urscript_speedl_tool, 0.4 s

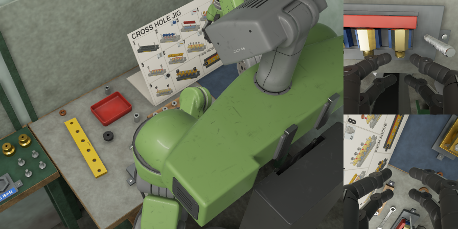R 176 986 1110, 0 100 0, 91 0 -41, 24, tips 18 -20 146, 18 20 147, -18 20 146, -18 -20 147. L 78 1154 745, 0 100 0, 79 0 61, 26, tips 18 20 146, 18 -22 146, -18 -14 146, -18 14 146. Base. Camera 1210, 1 79 61, 100 -1 0

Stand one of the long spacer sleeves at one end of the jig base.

speedl(in_tool([0.000, 0.000, 0.000, 0.00, 0.00, 0.00]), a=5) # right
rq_move(207) # right
set_thumb([0.000, 0.000, 0.000]) # right
set_index([0.000, 0.000, 0.000]) # right
set_middle([0.000, 0.000, 0.000]) # right
set_ring([0.000, 0.000, 0.000]) # right
speedl(in_tool([0.069, -0.022, -0.096, 0.00, 0.00, 0.04]), a=5) # left
rq_move(189) # left
set_thumb([0.000, -0.005, 0.001]) # left
set_index([0.000, 0.009, 0.001]) # left
set_middle([0.000, -0.001, 0.002]) # left
set_ring([0.000, 0.002, 0.002]) # left
set_base([0.000, 0.000, 0.000])
